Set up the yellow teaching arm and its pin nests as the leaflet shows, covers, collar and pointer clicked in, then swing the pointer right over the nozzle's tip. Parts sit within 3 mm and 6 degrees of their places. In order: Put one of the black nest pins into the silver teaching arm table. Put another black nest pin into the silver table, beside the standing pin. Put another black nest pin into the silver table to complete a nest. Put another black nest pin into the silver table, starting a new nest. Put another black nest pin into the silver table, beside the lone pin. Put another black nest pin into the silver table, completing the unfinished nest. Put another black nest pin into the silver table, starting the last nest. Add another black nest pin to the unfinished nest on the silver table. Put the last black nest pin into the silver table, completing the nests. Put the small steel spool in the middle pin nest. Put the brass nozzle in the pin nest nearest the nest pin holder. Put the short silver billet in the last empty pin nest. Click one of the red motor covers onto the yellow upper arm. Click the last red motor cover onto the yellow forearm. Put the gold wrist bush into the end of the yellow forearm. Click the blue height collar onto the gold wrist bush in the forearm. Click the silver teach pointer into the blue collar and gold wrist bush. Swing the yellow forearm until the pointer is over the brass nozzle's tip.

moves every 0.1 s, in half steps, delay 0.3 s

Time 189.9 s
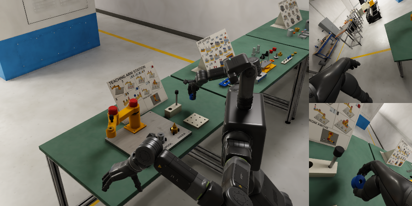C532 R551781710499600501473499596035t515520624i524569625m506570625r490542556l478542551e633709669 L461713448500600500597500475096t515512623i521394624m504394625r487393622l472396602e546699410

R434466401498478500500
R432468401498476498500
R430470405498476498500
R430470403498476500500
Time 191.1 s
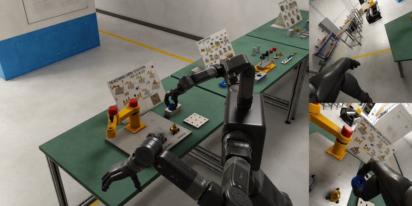C532 R513762652500600500431500573035t515519624i524569625m506570625r490542556l478542551e599715677 L461713448500600500597500475096t515512623i521394624m504394625r487393622l472396602e546698410

R425468411500476500500t504530491r500501499
R425466411500476502500
R425468413500476500500
R423466415498478500500
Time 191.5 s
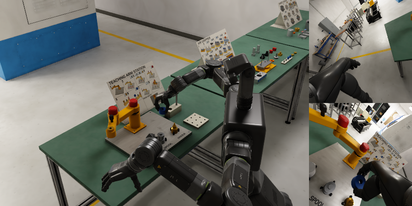C532 R498756634500600500420500560035t515519624i524569625m506570625r490542556l478542551e577714675 L461714448500600500597500475096t515512623i521394624m504394625r487393622l472396602e546699410

R419466415498480502500
R419466417500480502500
R417468421500480502500
R415468425500482502500
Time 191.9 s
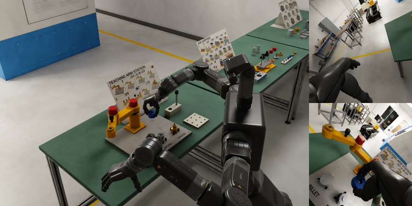C532 R483750616501600500412501547035t516520624i524569625m506570625r490543556l478542551e557712667 L460714448500600500597500476096t515512623i521394624m504394625r487393622l472396602e546699410

R409468429498484502500
R405470437500486502500
R397470448500488502500
R395474456500490502500
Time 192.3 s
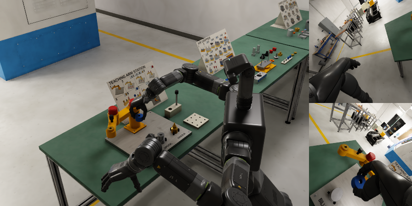C532 R466744600500600500406500535035t516520624i524569625m506570625r490543556l478542551e540709655 L460714448500600500597500476096t515512623i521394624m504394625r487393622l472396602e546699410

R393482462498490502500t501529491
R397494466500492502500
R424510477500494502500
R454522487
